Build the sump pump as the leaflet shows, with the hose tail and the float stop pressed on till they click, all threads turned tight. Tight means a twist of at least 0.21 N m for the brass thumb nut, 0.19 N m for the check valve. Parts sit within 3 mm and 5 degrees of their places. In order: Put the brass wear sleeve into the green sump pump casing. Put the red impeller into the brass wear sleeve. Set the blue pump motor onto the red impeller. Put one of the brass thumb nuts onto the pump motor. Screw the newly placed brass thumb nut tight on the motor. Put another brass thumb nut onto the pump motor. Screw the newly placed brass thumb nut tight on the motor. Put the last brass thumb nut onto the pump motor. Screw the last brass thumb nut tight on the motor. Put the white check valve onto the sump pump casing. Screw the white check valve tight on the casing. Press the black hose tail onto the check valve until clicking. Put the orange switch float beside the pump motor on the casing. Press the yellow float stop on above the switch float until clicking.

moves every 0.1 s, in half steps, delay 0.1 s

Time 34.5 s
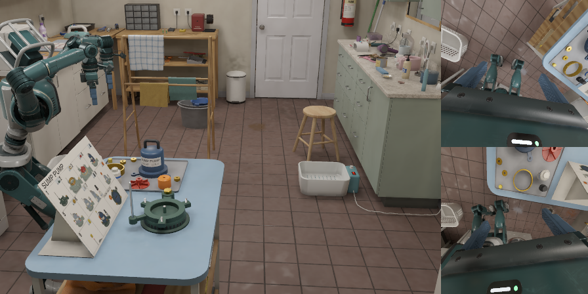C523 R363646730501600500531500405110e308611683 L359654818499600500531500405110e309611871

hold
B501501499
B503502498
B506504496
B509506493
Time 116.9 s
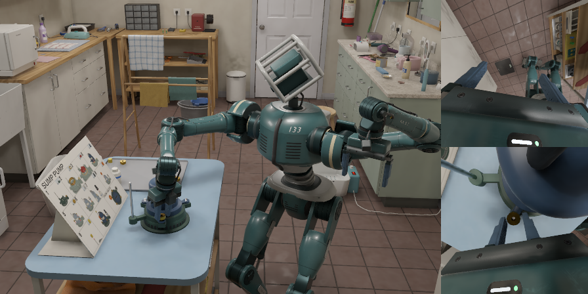C523 R448712598485598515571500570033e454656665 L606654553500600501420500560110e665632584

hold
R499500502500546500484
R497500501500592500500
R497500498500608500500
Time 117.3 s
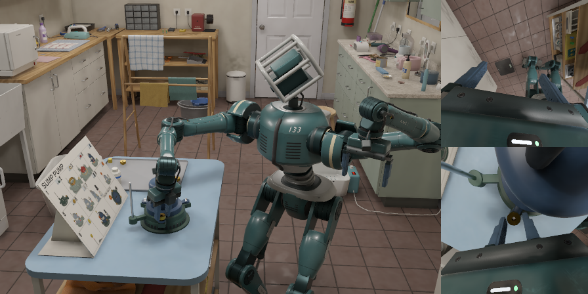C523 R448712598487598516580500560033e454656664 L606654553500600501420500560110e665632584

R498500499500608500500
R498500499499608502500
R498500499501608503500
R497498501502608501500
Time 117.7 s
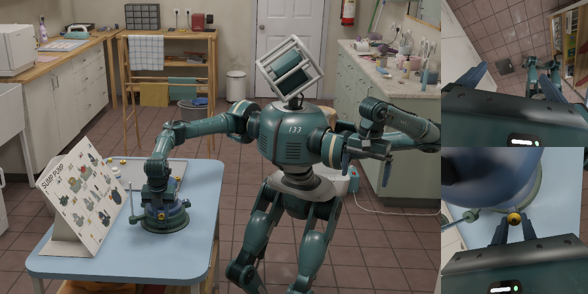C523 R448712598504598520598500482027e456658661 L606654553500600501420500560110e665632584

R497498501502594501510
R498498499499514502506
R498500499499430502500
R503500499500392500500
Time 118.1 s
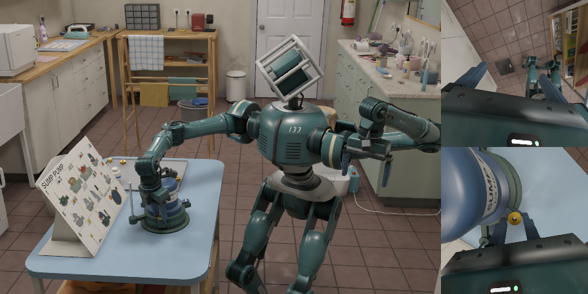C523 R447712598514598516576500435035e454659663 L605653553500600501420500560110e665632584

R503500499500384500500
R502500501500386500500e499484502
R502500501500386500500
R502500501500386500500
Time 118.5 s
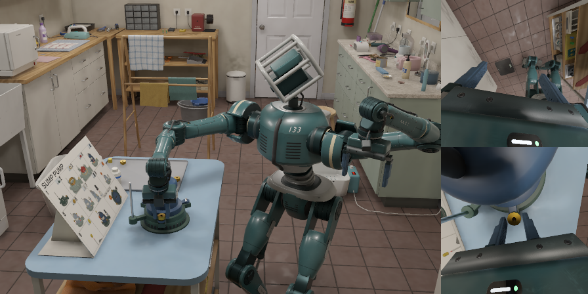C523 R448712598497598520599500514033e455657662 L606653553500600501420500560110e665632584

R502500501500402500484
R500500500500482500500
R498500499500570500500
R497500501501610498500
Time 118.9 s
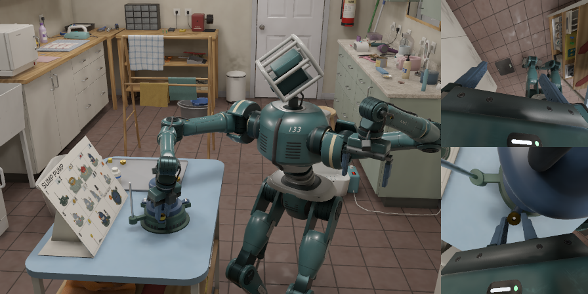C523 R448712598486598515576501565027e454656665 L606654553500600501420500560110e665632584

R497500501500614500500
R497500501500614500500
R497500501500614500500
R497500501502614501500
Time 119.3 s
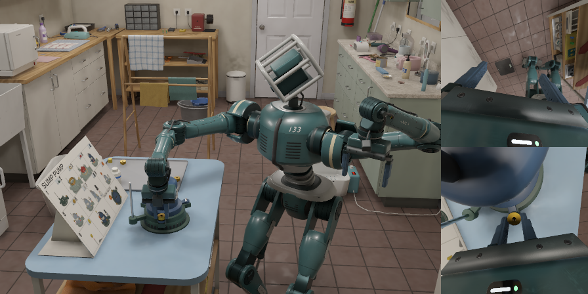C523 R448712598500598520600500497027e456658661 L606654553500600501420500560110e665632584

R497500501502598501510
R497500501500516500506
R500500500499432502500
R504500498499394502500
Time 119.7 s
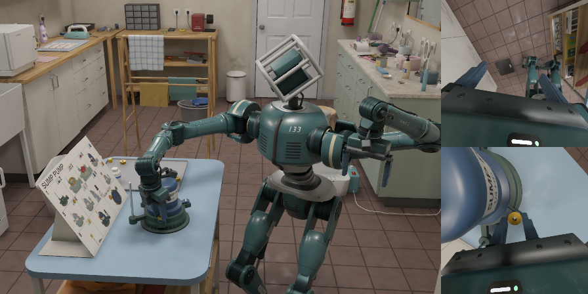C523 R447712598514598516576500436034e454659663 L605653553500600501420500560110e665632584

R503498499500384500500
R502500501500384500500
R502500501500384500500
R502500501500386500500e489488519
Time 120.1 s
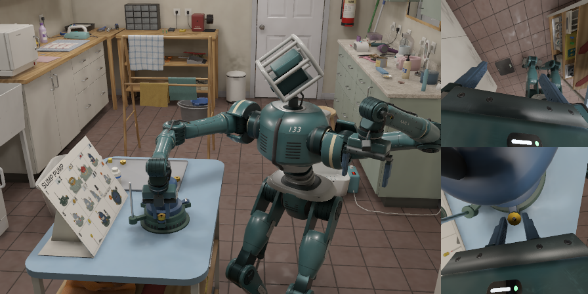C523 R448712598497598520599500514033e455658662 L606654553500600501420500560110e665632584

R502500501500404500485
R500500500500484500500
R498500499501568498500
R498500499501608498500
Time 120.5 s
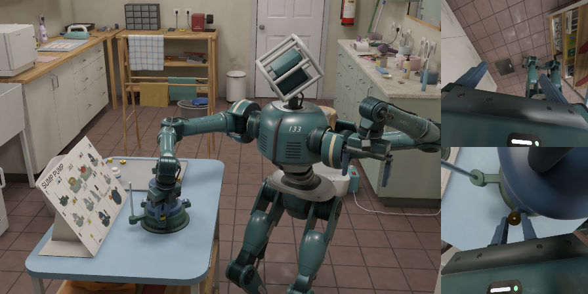C523 R448712598486598515576501564027e454656665 L606653553500600501420500560110e665632584

R498500499500614500500
R498500499499614502500
R497500501502614501500
R497500501502614501500
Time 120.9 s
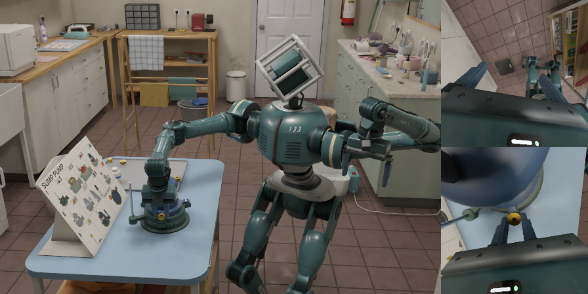C523 R448712598503598520599500486026e455658662 L606654553500600501420500560110e665632584

R497500501501598503510
R500500500500496500506
hold
hold
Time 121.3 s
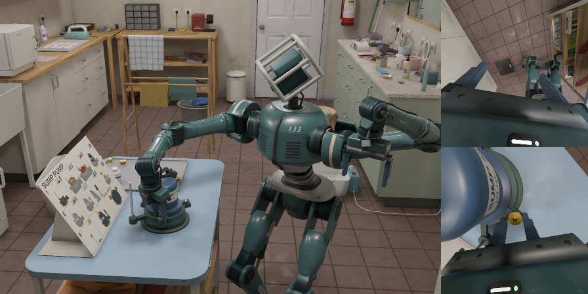C523 R447712598513598517581500442033e455659663 L605653553500600501420500560110e665632584

hold
hold
R500500500500470500500
R501500498500440500500
